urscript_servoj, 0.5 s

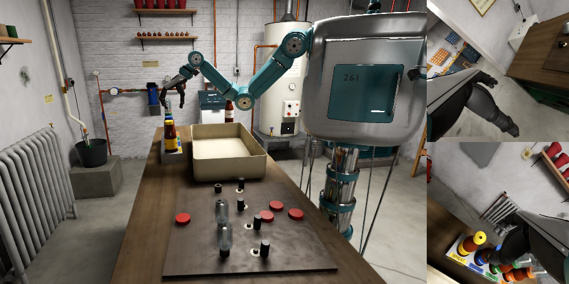R joints -10 36 76 104 24 -97 4, 158 -721 249, 0 0 -100, 44 -90 0, 48, tips 15 15 124, 23 78 125, 7 78 125. L joints 64 38 -68 125 38 -97 73, 436 129 260, 0 0 -100, -100 0 0, 96, tips 15 12 123, 21 -106 124, 4 -106 125. Torso joints 473. Base. Camera 1066 -166 453, -87 -35 -34, -37 93 -1
servoj([-0.1692, 0.6304, 1.3180, 1.8233, 0.4163, -1.6881, 0.0740]) # right
rq_move(127) # right
set_thumb([0.015, 0.015, 0.124]) # right
set_index([0.023, 0.078, 0.125]) # right
set_middle([0.007, 0.078, 0.125]) # right
servoj([1.1244, 0.6669, -1.1795, 2.1885, 0.6643, -1.6971, 1.2787]) # left
rq_move(0) # left
set_thumb([0.015, 0.012, 0.123]) # left
set_index([0.021, -0.106, 0.124]) # left
set_middle([0.004, -0.106, 0.125]) # left
set_torso([0.473])
set_base([0.000, 0.000, 0.0000])

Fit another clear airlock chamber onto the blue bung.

servoj([-0.0687, 0.5241, 0.9992, 2.0274, 0.3160, -1.7360, 0.2542]) # right
set_middle([0.007, 0.079, 0.125]) # right
servoj([1.1238, 0.6675, -1.1792, 2.1883, 0.6644, -1.6956, 1.2785]) # left
set_base([0.000, 0.000, 0.0001])
